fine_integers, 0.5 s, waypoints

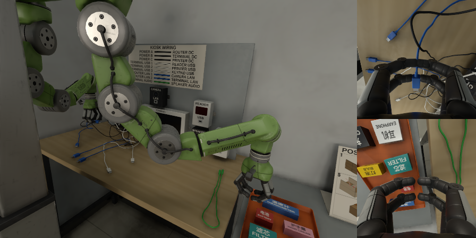R 339 -574 923, 5 0 -100, 17 99 0, 3, tips 19 -9 131, 18 10 130, -18 9 131, -18 -9 130. L 409 362 980, 1 -4 -100, 98 21 0, 0, tips 18 6 128, 18 -4 128, -18 -14 130, -18 14 130. Base. Camera -247 -581 1336, 85 46 -28, 49 -87 6
33864,-57399,92250,2654,30839,-9,296,1874,-931,13069,1842,965,13015,-1842,946,13062,-1842,-936,13047,40853,36220,97958,19571,24097,-404,0,1786,557,12817,1842,-381,12804,-1842,-1408,12958,-1842,1391,12963,0,0,0

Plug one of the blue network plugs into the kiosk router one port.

33897,-57412,92231,2655,30839,-4,265,1871,-963,13044,1842,988,13030,-1842,902,13033,-1842,-971,13030,45513,34294,102454,7876,29926,-159,0,1820,-1181,11421,1842,2257,10579,-1842,1573,10603,-1842,-1628,10609,-4,-3,0
